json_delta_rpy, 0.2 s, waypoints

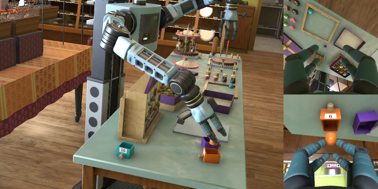R 637 -447 98, 58 28 -77, -44 90 0, 19, tips 19 -17 131, 19 18 131, -19 10 129, -19 -10 129. L 423 278 319, 0 0 -100, 64 -77 0, 54, tips 19 36 131, 19 -35 131, -19 -35 131, -19 36 131. Base. Camera 900 -1552 582, -43 84 -32, 87 48 9

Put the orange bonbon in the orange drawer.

{"right": {"position": {"x": 0.2, "y": -0.9, "z": -9.0}, "grip": 0.04, "thumb": {"thumb_x": 0.0, "thumb_y": 3.7, "thumb_z": -1.0}, "index": {"index_x": 0.0, "index_y": -5.2, "index_z": -1.6}, "middle": {"middle_x": 0.0, "middle_y": 0.8, "middle_z": -0.3}, "ring": {"ring_x": 0.0, "ring_y": 0.1, "ring_z": 0.0}}, "left": {"position": {"x": 0.1, "y": -0.1, "z": 0.0}, "rotation": {"roll": -0.1, "pitch": 0.0, "yaw": 0.0}, "index": {"index_x": 0.0, "index_y": 0.1, "index_z": 0.1}, "middle": {"middle_x": 0.0, "middle_y": -0.8, "middle_z": 0.1}, "ring": {"ring_x": 0.0, "ring_y": 0.3, "ring_z": 0.0}}}
